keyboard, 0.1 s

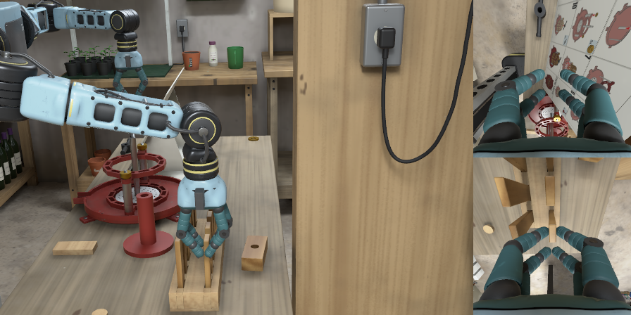R -68 465 866, 0 100 0, 100 0 -3, 9, tips 18 -12 132, 19 13 132, -19 7 131, -19 -9 131. L -336 365 1669, 0 100 0, 99 0 17, 21, tips 18 19 131, 19 -18 131, -19 -19 131, -19 19 131. Base. Camera 596, -1 33 94, 100 3 0

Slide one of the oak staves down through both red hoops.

R> x1 thumb 0 2 0 index 0 -2 0 middle 0 -1 -1 ring 0 1 0
